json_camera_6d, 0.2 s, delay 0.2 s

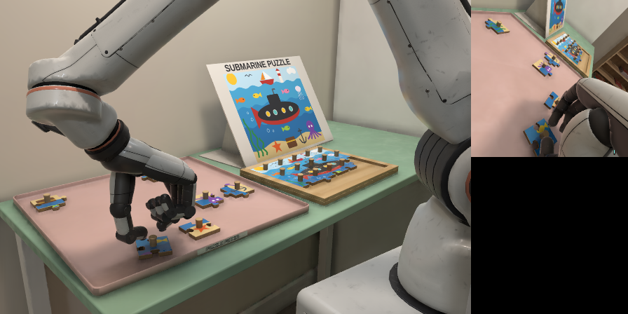R -138 133 727, 1 96 29, 67 -23 71, 10, tips 24 44 155, 25 89 157, 9 62 106, -14 57 94, -30 56 84. Base. Camera 374, -1 -95 -30
{"arm": {"position": [-0.138, 0.133, 0.727], "rotation": [-0.742, -0.186, 0.643, 0.670, -0.225, 0.708], "gripper": 0.010, "thumb": [0.024, 0.044, 0.155], "index": [0.025, 0.089, 0.157], "middle": [0.009, 0.062, 0.106], "ring": [-0.014, 0.057, 0.094], "little": [-0.030, 0.056, 0.084]}, "base": [0.000, 0.000, 0.000]}

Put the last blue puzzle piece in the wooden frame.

{"arm": {"position": [-0.137, 0.138, 0.731], "rotation": [-0.743, -0.192, 0.642, 0.670, -0.220, 0.709], "gripper": 0.010, "thumb": [0.024, 0.045, 0.155], "index": [0.025, 0.088, 0.157], "middle": [0.009, 0.061, 0.105], "ring": [-0.014, 0.057, 0.094], "little": [-0.030, 0.055, 0.085]}, "base": [0.000, 0.000, 0.000]}
